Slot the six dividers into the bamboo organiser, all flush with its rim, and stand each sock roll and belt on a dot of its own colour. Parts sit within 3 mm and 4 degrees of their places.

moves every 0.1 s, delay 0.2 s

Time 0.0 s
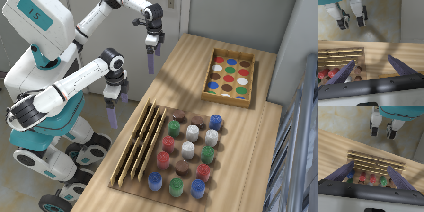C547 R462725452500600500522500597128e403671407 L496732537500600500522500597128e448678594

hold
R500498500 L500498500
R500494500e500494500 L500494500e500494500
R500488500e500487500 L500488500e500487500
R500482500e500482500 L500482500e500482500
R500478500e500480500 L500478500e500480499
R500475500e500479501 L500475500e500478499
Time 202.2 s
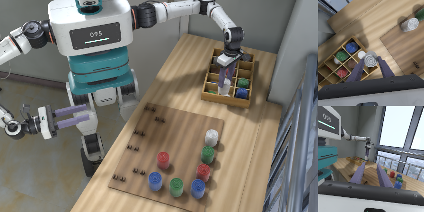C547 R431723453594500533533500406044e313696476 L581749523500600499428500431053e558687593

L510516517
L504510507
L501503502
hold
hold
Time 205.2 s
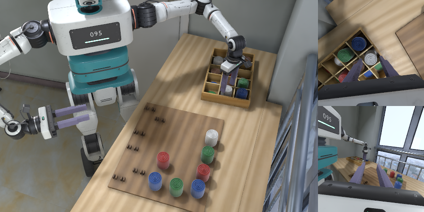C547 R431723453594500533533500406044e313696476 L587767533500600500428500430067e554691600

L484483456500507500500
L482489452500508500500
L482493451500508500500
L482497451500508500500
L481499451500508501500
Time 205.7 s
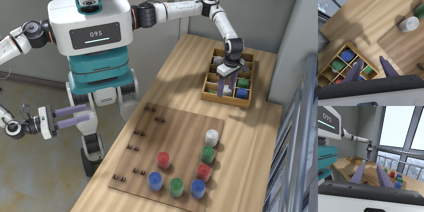C547 R431723453594500533533500406044e313696476 L579757511501600500420501440067e560685586

L481500451499508501500
L482502451499508500500e501487453
L482505451499508500500e498488451
L483507451499507500500e494491451
L483512454499507500500e492499453
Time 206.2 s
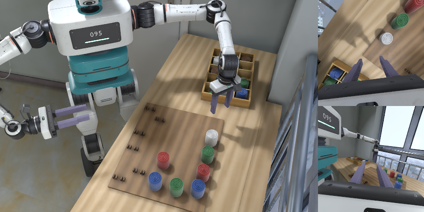C547 R431723453594500533533500406044e313696476 L568757483500600500412500453067e564678560

L484513457499507499500e490504458
L488516468499505499500e490503466
L493516480499503500500e493505479
L497509491499502500500
hold
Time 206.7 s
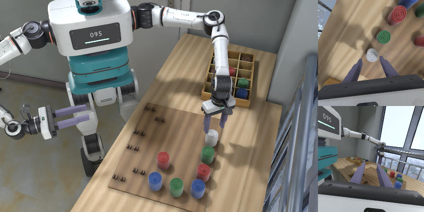C547 R431724453594500533533500406044e313697476 L560764462500600501407500463067e559677535

hold
hold
L501507502
L500514503
L500517502
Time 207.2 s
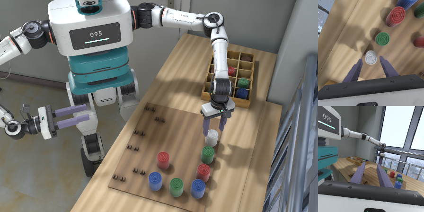C547 R431723453594500533533500406044e313696476 L559766460500600500406500465067e558678533

L500515501
L500508500
L500502500
hold
hold
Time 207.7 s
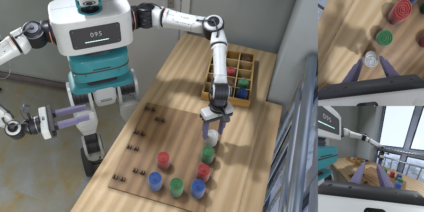C547 R431723453594500533533500406044e313696476 L559772461500600500406500465067e558680532

L500500500500500500484
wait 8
L500500500500500500497
L500500500500500500497
L500500500500500500497
hold
L500494500
L500484500
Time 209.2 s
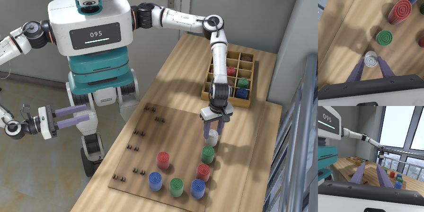C547 R431723453594500533533500406044e313696476 L559772461500600500406500465053e558680533

L500470500
L500457500
L504456508
L512464523
L519477536
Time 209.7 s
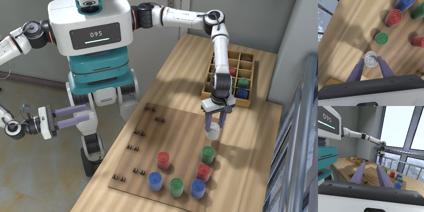C547 R431723453594500533533500406044e313696476 L560757461500600499406500465053e559676535

L523489544501501501500
L525496547
L526499547501501500500
L526500547
L525500547500501500500
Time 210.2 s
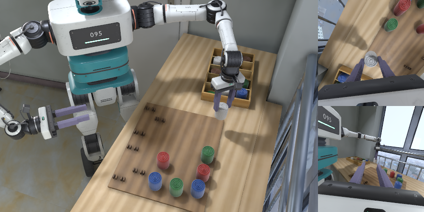C547 R431723453594500533533500406044e313696476 L571749483500600500406500466053e564675556

L525500548
L525501548501501500500
L525500547501501500500
L526500547501501500500
L526500548501501500500
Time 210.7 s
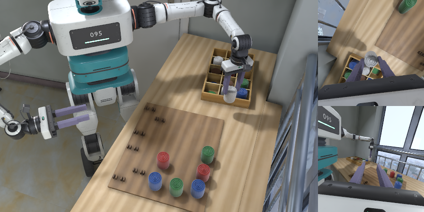C547 R431723453594500533533500406044e313696476 L585749509500600499405500468053e562683579

L525500548e489515525
L525500547500501500500e488516524
L525500547e490512519
L526501548501501500500e491508516
L526501547e492506513
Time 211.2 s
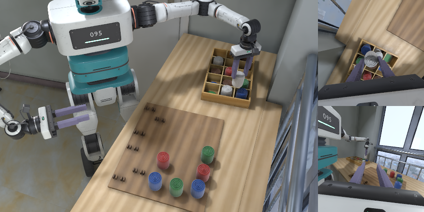C547 R431723453594500533533500406044e313696476 L600749536500600499405499469053e556690595

L525503546501501499500e493505511
L524506545e494504509
L520510538e496503506
L513514524
L507513512
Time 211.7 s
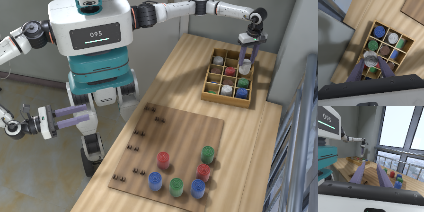C547 R431723453594500533533500406044e313696476 L613751561500600499404499471053e552694602

L503507504
hold
hold
hold
L500508499
L501518499
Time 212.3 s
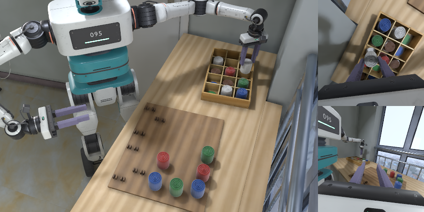C547 R431723453594500533533500406044e313696476 L616755566500600500404500471053e551694604

L501525499
L500527499500501500500e501504498
L500525500e500504499
L500522500e500504499
L500516500
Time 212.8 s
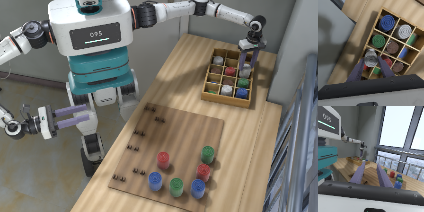C547 R431723453594500533533500406044e313696476 L616765565500600500404500471053e552695603

L500510499
L500505500
hold
L500500500
hold
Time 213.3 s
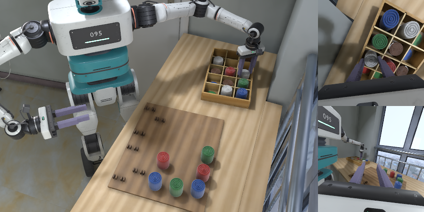C547 R431723453594500533533500406044e313696476 L616773565500600500404500472053e552696602

L500500500500500500514
hold
hold
hold
hold
hold
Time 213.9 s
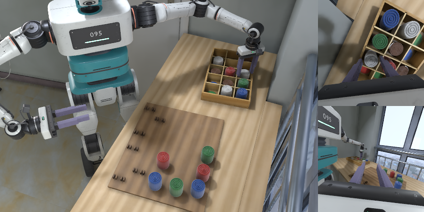C547 R431723453594500533533500406044e313696476 L616773565500600500404500472067e552696602

L500489500
L498477498
L490471489
L481470478500499500500e498501503
L474474468e499502501
L470481462500499501500e502500497
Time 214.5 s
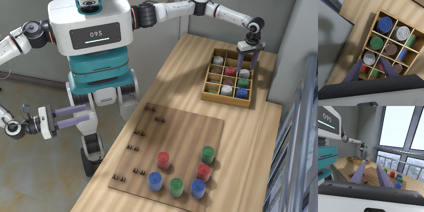C547 R431723453594500533533500406044e313696476 L613763562501600500404500472067e551695604

L467488461
L466491459500499501500
L465492459
L466492459500499501500
L466494459e510493484
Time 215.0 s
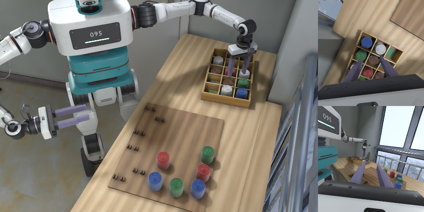C547 R431723453594500533533500406044e313696476 L596754541501600500405501469067e552694602

L466495459499499501500e511493480
L466495459e512490476
L466495459
L466496458499499500500
L466498458
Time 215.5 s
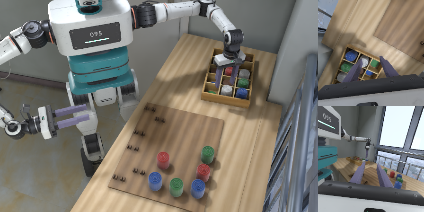C547 R431723453594500533533500406044e313696476 L575751516500600500405501468067e559688589

L466499459500499501500
L466499459
L466500458499499500500
L466501458499499500500e502483457
L466502459e498481453
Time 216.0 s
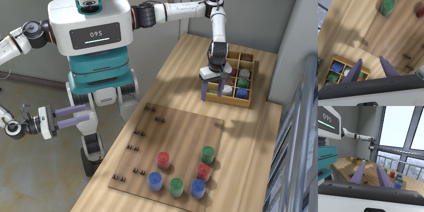C547 R431723453594500533533500406044e313696476 L558750496500600501406501466067e564679572

L466502459499499501500
L466503459
L466504459499499500500
L466505458
L467506459500499500500
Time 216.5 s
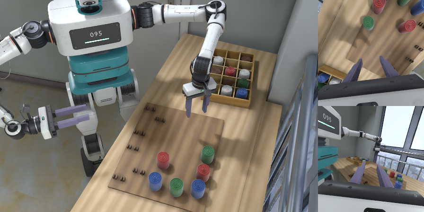C547 R431723453594500533533500406044e313696476 L539752473500600500407500465067e562671546

L467507459
L466508459499499500500
L466509459e472502458
L467511460499499500500
L469513461
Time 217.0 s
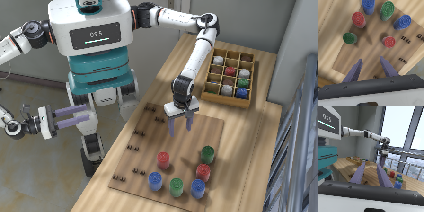C547 R431723453594500533533500406044e313696476 L520756450500600501407501463067e550671519

L471515464
L479517473
L487516483499499500500
L495510492
hold
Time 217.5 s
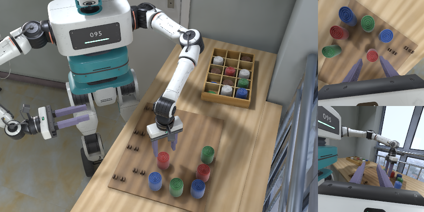C547 R431723453594500533533500406044e313696476 L505764433500600501408501462067e533676500

L501500500
hold
hold
hold
L501507501
L501515502
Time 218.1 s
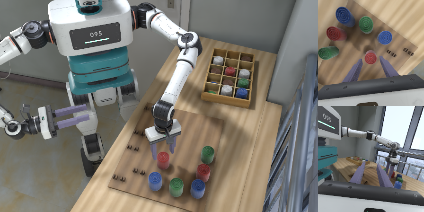C547 R431723453594500533533500406044e313696476 L504765431500600500408500461067e531678498

L501518502
L500515500
L500508500499501500500
L500502500
L500500500
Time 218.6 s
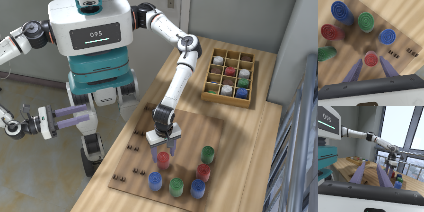C547 R431723453594500533533500406044e313696476 L504772432500600501408500461067e531681498

hold
L500500500500500500483
hold
hold
hold
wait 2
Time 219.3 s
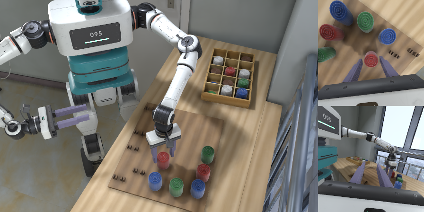C547 R431723453594500533533500406044e313696476 L504773432500600500408500462055e531682498

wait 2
L500489500
L500476500
L500462500
L501455503
L510459514501499500500
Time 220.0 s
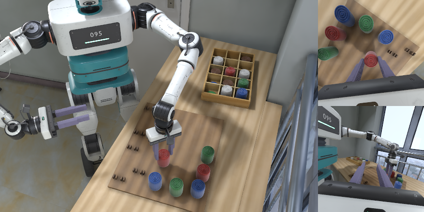C547 R431723453594500533533500406044e313696476 L505766432500600500408500462053e532679499

L521470527501498500500
L529483536500498500500e531484533
L532493541500498501500
L532499543501497501500
L532501544501497500500
